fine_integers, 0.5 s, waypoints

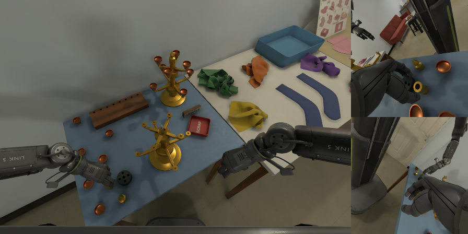R 293 -180 182, 0 0 -100, -26 97 0, 20, tips 13 23 105, 20 56 105, 5 56 106, -8 34 55, -18 33 50. L 290 277 72, 0 -1 -100, 23 97 -1, 43, tips 13 -11 105, 20 -67 105, 6 -67 106, -8 -34 55, -18 -33 50. Base. Head 0 54. Camera 125 1 734, 58 0 -81, 0 -100 0
29290,-18021,18241,-4141,31098,-14,2019,1282,2318,10471,1999,5593,10544,485,5601,10552,-809,3399,5504,-1808,3285,4976,28966,27696,7178,3662,31169,-128,4350,1257,-1114,10462,1990,-6718,10510,555,-6730,10558,-810,-3362,5539,-1777,-3262,5002,0,0,0,9,9496

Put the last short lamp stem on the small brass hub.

29328,-18043,18223,-4143,31102,-5,2073,1299,2325,10473,1998,5599,10543,483,5607,10550,-809,3393,5479,-1788,3288,4982,28877,27630,2916,3667,31163,-74,4333,1265,-1091,10461,1987,-6732,10509,559,-6736,10554,-814,-3364,5474,-1731,-3274,4930,24,2,1,35,9493
